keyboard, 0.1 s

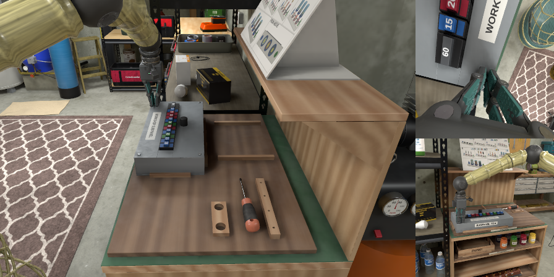R -202 462 1083, 1 100 0, -100 1 -2, 8. Camera 558, 0 50 86, 100 -1 0

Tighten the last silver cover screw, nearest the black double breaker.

> a3 w2 e12 x8
